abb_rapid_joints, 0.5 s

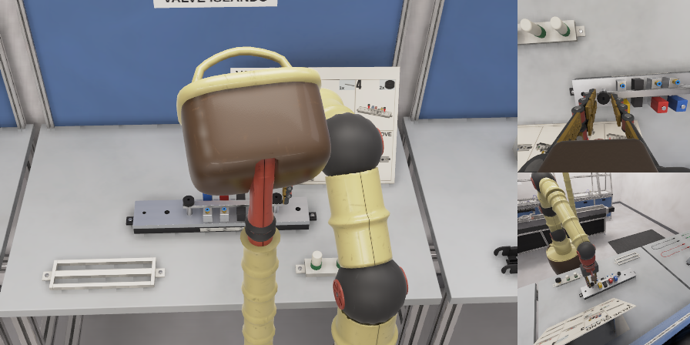R joints -9 5 28 92 0 55 -167, 565 87 100, 0 1 -100, 8 100 0, 31. Torso joints 124. Base. Camera -616 262 1386, 69 -8 -72, -10 -99 1
MoveAbsJ [-9.0,4.7,28.2,92.1,0.4,54.8,-166.9], vmax, fine, tool0;
g_MoveTo 31.2;
Set_torso [124.1];
Set_base [0.0,0.0,0.0];

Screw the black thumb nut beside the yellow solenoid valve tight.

MoveAbsJ [-9.0,4.8,28.1,92.0,0.4,54.9,-160.8], vmax, fine, tool0;
g_MoveTo 18.2;
Set_base [0.1,0.1,0.0];
